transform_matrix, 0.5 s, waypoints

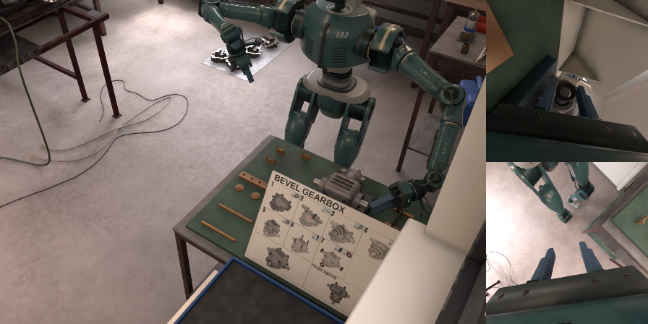R 306 -236 1067, -27 19 -94, 58 81 0, 48. L 602 434 970, 74 -61 -29, 34 -3 94, 38. Base. Camera 1679 656 2157, -60 -40 -69, -55 84 -1
right matrix: -0.766 0.585 -0.267 0.306 0.552 0.811 0.191 -0.236 0.329 -0.001 -0.944 1.067; gripper: 0.048
left matrix: 0.582 0.343 0.737 0.602 0.790 -0.026 -0.612 0.434 -0.190 0.939 -0.287 0.970; gripper: 0.038
base: 0.000 0.000 0.000

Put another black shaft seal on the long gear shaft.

right matrix: -0.766 0.585 -0.267 0.306 0.552 0.811 0.192 -0.236 0.329 -0.001 -0.944 1.067
left matrix: 0.586 0.343 0.734 0.601 0.787 -0.028 -0.616 0.415 -0.190 0.939 -0.287 0.968; gripper: 0.000
